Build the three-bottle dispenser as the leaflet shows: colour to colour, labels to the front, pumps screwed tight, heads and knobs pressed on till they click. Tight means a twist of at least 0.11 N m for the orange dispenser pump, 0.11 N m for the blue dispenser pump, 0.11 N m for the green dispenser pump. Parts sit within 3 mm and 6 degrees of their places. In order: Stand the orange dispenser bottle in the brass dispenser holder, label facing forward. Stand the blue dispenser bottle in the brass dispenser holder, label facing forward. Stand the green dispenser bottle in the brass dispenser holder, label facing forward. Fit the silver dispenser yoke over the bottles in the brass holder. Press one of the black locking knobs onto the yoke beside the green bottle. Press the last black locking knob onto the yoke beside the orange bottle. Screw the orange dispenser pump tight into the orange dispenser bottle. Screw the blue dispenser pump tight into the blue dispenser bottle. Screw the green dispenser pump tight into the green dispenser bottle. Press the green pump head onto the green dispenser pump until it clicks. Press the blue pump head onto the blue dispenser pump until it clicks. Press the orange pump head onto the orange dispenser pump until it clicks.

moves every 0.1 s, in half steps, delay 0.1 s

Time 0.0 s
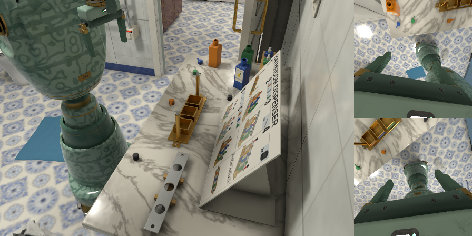C541 R443586434500600501436500423110e386537390 L488574520499600500435499424110e459518586

hold
B501501500
B505502500
R500500500 L500500500 B510504500
B514506500
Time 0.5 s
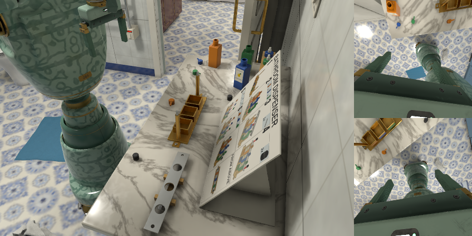C541 R445585434500600501436500423110e388536389 L490574519499600500435499424110e462518586

B518507500
B522509500
B524510500
B526510500
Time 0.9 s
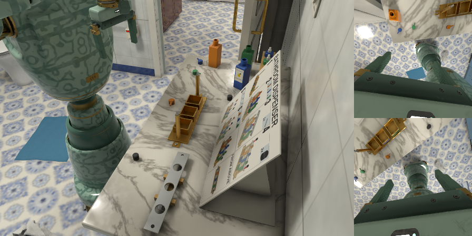C541 R455586430500600501436500423110e397537386 L499574516499600500435499424110e471518583

B527511500
B527511500
B525511500
B523510500
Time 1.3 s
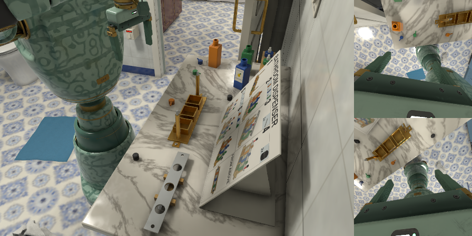C541 R467586426499600501436500423110e409537382 L511574512499600500435499424110e483518579

B521509499
B517507500
B512505500
B508503500
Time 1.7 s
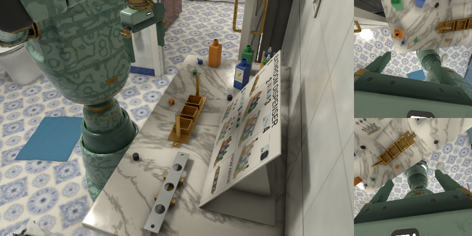C541 R474586424499600501436500423110e416537380 L519575509499600500435499424110e490518576

hold
hold
hold
hold
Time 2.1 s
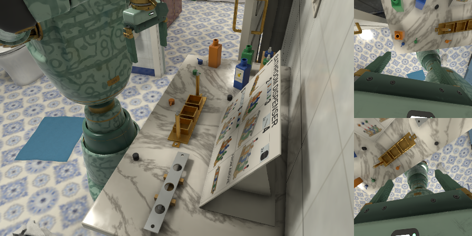C541 R475586424500600501436500423110e417537380 L520574509499600500435499424110e491518576

L502502506500498500500
L510504513499496498500
L518508527497492499500
L523516540497486499500
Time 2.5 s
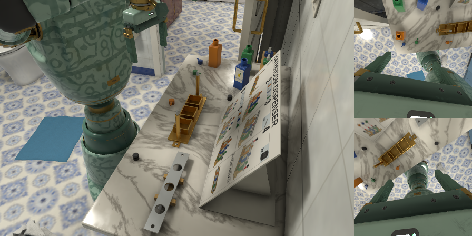C541 R475586424500600501436500423110e417537380 L522575512500600499438499422110e491520579

L529526549495484498500
L531536554495484498500
L529548555496482500500
L528558551498484501500e503564538
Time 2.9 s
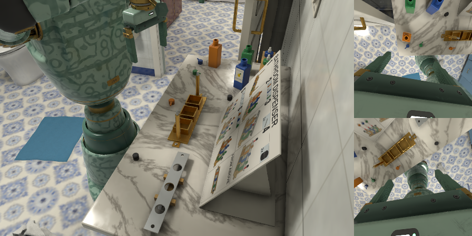C541 R475586424500600501436500423110e417537380 L528583523501600495448496415110e489531588

L525566544499486503500e511576532
L522574532499490503500e514578524
L518578518501494502500e520576516
L513576505503500501500e525572507
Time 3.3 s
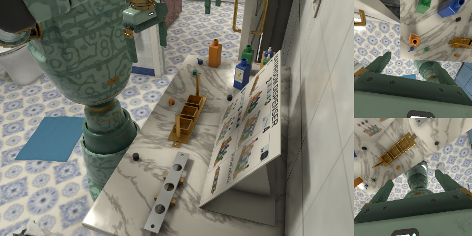C541 R475586424500600501436500423110e417537380 L533598530499600493455493411110e492547593

L510572494504502500500e531566496
L509564485504506500500e532558489
L508554482506508500500e531546485
L505544481506508498500e528540484
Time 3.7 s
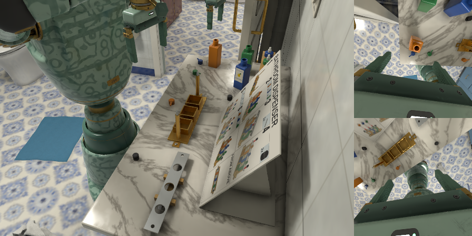C541 R475586424500600501436500423110e417537380 L535613527498600496451496413110e499560591

L503534481505508496500e522526484
L504524483505506496500e520516485
L502516490504504498500e514512492
L502506495
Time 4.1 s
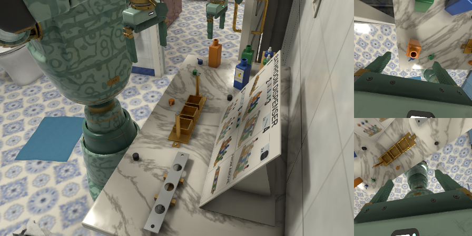C541 R475586424500600501436500423110e417537380 L536619524500600500447500415110e503564589

hold
hold
L498498501
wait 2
R502504473500504500460 L498520501500502500462
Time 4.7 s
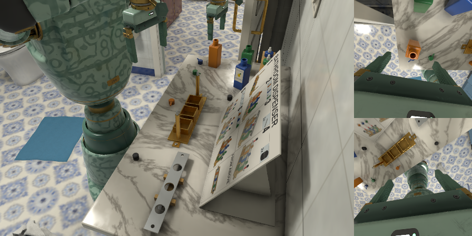C541 R475586424500600501436500423110e417537380 L536619524500600500447500415110e503564588

R508510442500510500460 L498542501
R513520412500524500462 L497556499
R516526392500538500500 L499560498
R517528380499546498500 L500556500
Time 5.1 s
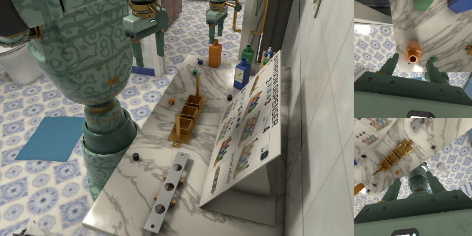C541 R477589410499600501426500432060e412540375 L536628524499600500446500416072e504565588

R517530380499548498500 L498544501
R517534380497552499500 L498530501
R518538382498552501500 L500518500
R518552388498550501500 L500508500
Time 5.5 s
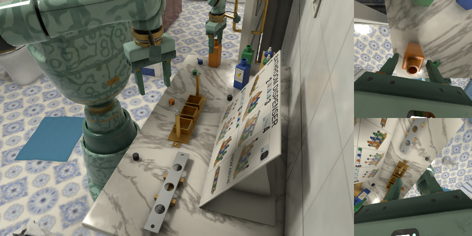C541 R481596384500600501407500463060e410545371 L536637524500600500446500416072e505566587

R516566398497550499500
R513582412497550497500
R512594426497550499500
R510608442497550499500
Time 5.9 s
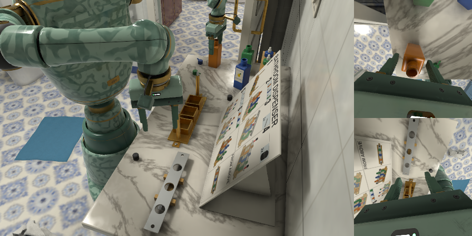C541 R485614361499600501400499505060e413556370 L536638524500600500446500416072e505566587

R508614458497548499500
R504604474497536499500
R502586488497520499500
R501560497498510496500
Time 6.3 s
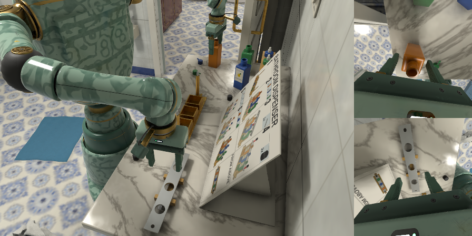C541 R486637355499600500405499531060e417569372 L536638524500600500446500416072e504566587

R503534501
R501512502
R501502502500500500500
hold
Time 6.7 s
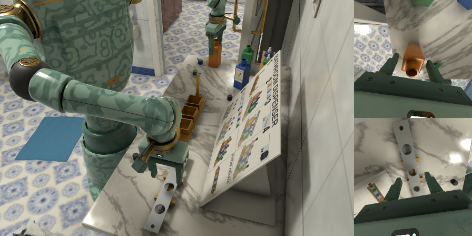C541 R486641355500600500405500533060e417572372 L536638524500600500446500416072e504566587

hold
hold
L500498500502502499460
L500498500500502500460
L500500500499500498460
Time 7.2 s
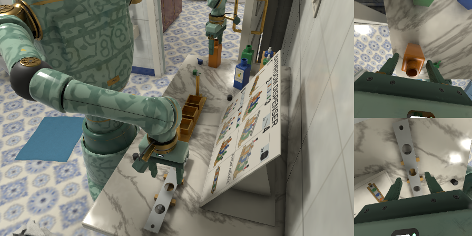C541 R486641355500600500405500533060e417572372 L536638524500600500446500416054e505566587

L499500503499498498460
L498500501500500500490
L498500501500500500490
L500484500500500500490
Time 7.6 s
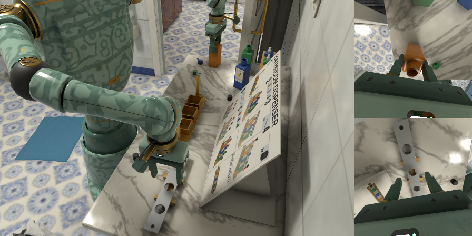C541 R486641355500600500405500533060e417572372 L536638524500600500446500416046e504566587

L499456498
L496424491500498500500
L491396478500494500500
L482388458500492500500
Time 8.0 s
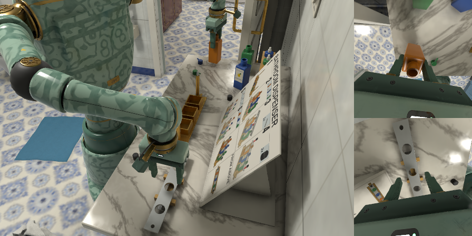C541 R486641355500600500405500533060e417572372 L536626522501600500447500415046e504565588

L476392436501492502500
L471408419501492502500
L466424402500492500500e573510405
L462440392500492500500e569492395
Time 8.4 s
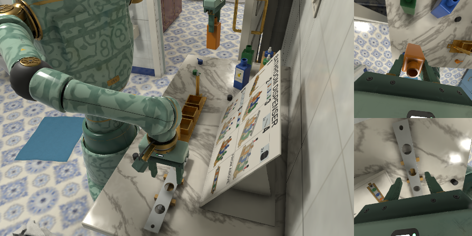C541 R486641355500600500405500533060e417572372 L529603505500600500453500412046e516568574

L457450386500490500500e560472390
L455462382498490501500e548462387
L454472380498492501500e537458385
L455482382498492501500
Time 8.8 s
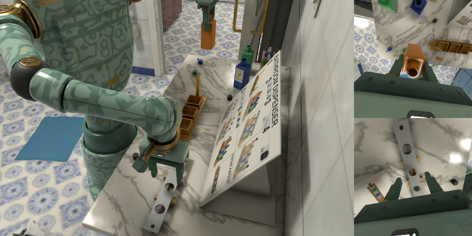C541 R486641355500600500405500533060e417572372 L520594481500600501459501409046e527561549

L454492378497492499500
L454510380497492499500
L458532388498492501500e500514385
L467560410498492501500e498542412
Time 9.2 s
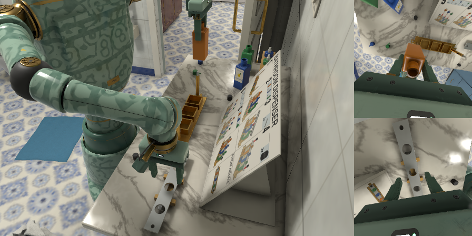C541 R486641355500600500405500533060e417572372 L512595458501600501464502407046e529558523

L480594446e498572449
L490608476
L495604493
L498580501
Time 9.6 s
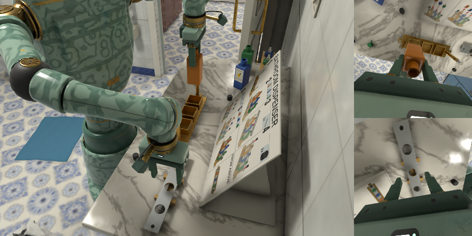C541 R486641355500600500405500533060e417572372 L508614448500600501467501406046e529573516

L499550503
L501524502
L498508501
L498502501
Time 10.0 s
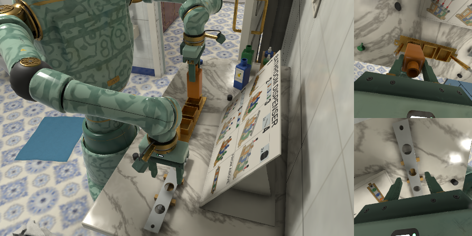C541 R486641355500600500405500533060e417572372 L508624448500600500467500406046e528578517

hold
hold
hold
L497512503
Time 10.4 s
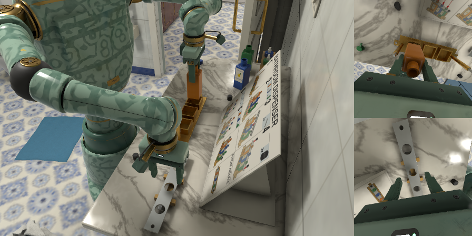C541 R486641355500600500405500533060e417572372 L508624448500600500467500406046e528578517

L495528504e495530504
L496542502e493540505
L498546501
L498538501
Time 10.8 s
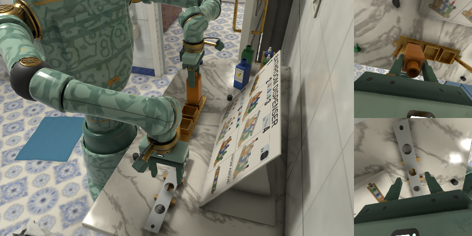C541 R486641355500600500405500533060e417572372 L507632448500600501467500406046e527584517

L498526501
L501512502
hold
hold
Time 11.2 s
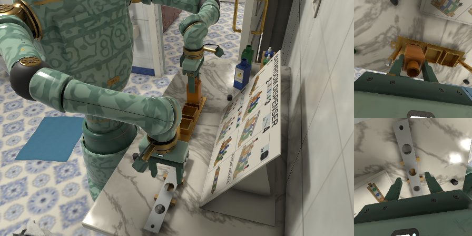C541 R486641355500600500405500533060e417572372 L507635448500600500467500406045e527587518

hold
hold
L500500500500500500500
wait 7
L500500500500500500510
L500500500500500500508
hold
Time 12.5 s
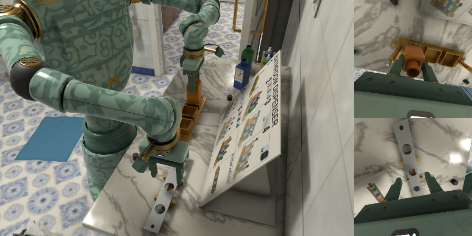C541 R486641355500600500405500533060e417572372 L508636448500600500467500406053e527587518

L498498501
L498490501
L498468501
L499442503
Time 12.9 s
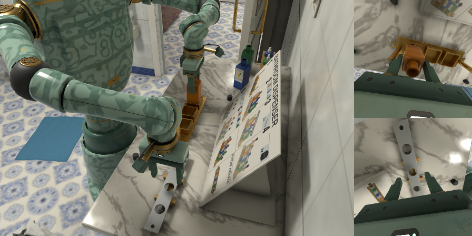C541 R486641355500600500405500533060e417572372 L507634448500600500467500406053e527585518

L501410502
L507396506502502499500
L535412522502510499500e508446520
L566438540500518500500e507474549
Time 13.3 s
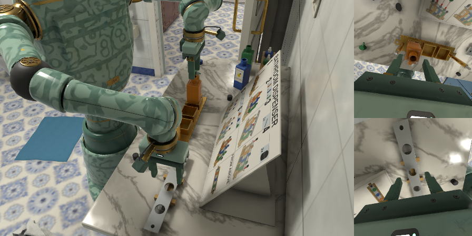C541 R486641355500600500405500533060e417572372 L509615449501600500465500406053e529571519

L591466557500524500500e505496565
L605480565500526500500e502506568
L611492569503528501500e499512565
L611500569502528499500e496518554
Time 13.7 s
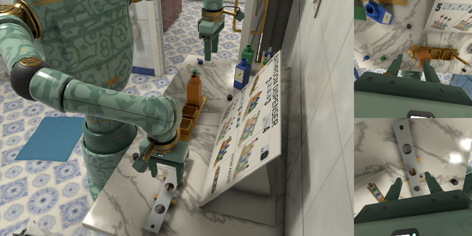C541 R486641355500600500405500533060e417572372 L532608463500600500447500415053e530572533

L608508568502528499500e494524544
L603518565502528499500
L585534553501522497500
L561546537501514497500
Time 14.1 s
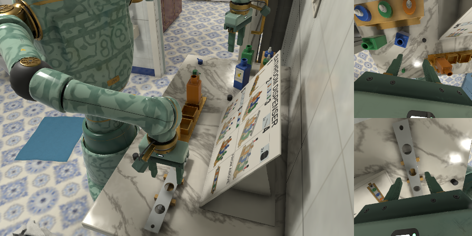C541 R486641355500600500405500533060e417572372 L552611475499600500432499426053e529577541

L533540521501508497500
L509526507
L500512500
hold
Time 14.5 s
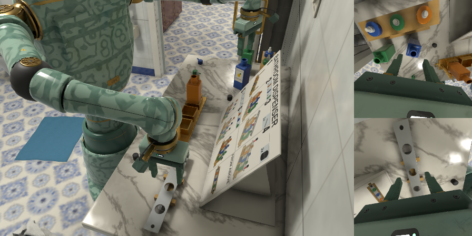C541 R486641355500600500405500533060e417572372 L558618478500600500429500430053e528581542

L500500500500500500500
hold
hold
hold
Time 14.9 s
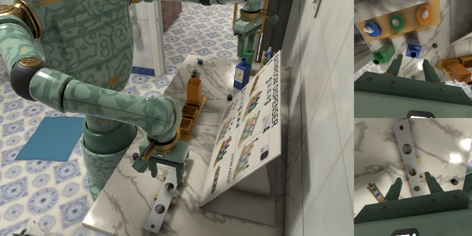C541 R486641355500600500405500533060e417572372 L558619478500600500429500430053e528581542

hold
L499522498500500500519
L502544495500502500500
L503558497
L500562500e488542498
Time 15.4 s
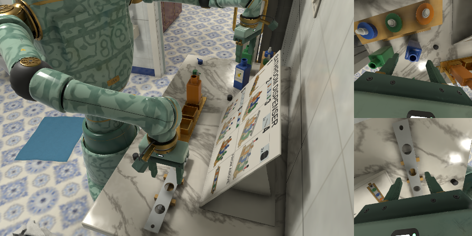C541 R486641355500600500405500533060e417572372 L559627477500600500428500430072e527585541

L498556501
L498546501
L500530500
L500518500
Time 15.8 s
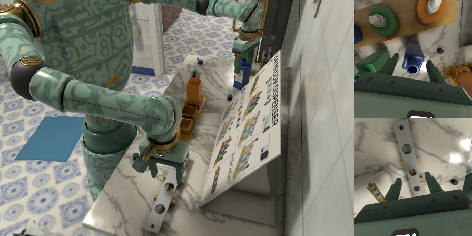C541 R486641355500600500405500533060e417572372 L559637477500600500428500430072e525592541

hold
hold
L498498501
hold
hold
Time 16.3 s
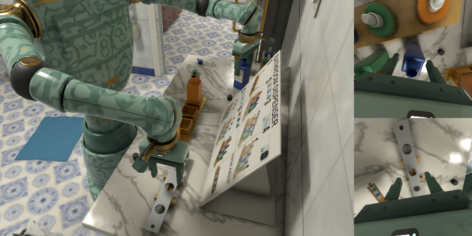C541 R486641355500600500405500533060e417572372 L558638477500600500428500430072e525592541

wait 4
L498498501
hold
hold
L500498500500500500460
L500498500500500500460
L498498501500500500460
L498500501500500500490
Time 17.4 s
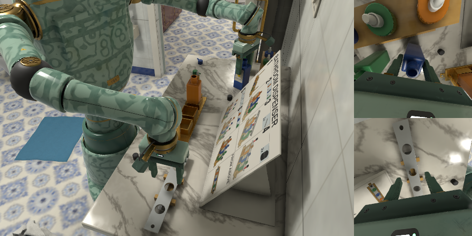C541 R486641355500600500405500533060e417572372 L558638477500600500428500430045e525592541

L498494501500500500490
L498472501500502500490
L497444499500506500500
L488414492500516500500
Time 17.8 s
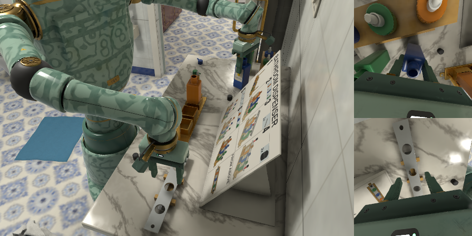C541 R486641355500600500405500533060e417572372 L558634477500600500427500431045e526589541

L478392483500528500500
L464390472500536500500
L448398459500540500500
L432412446501542502500
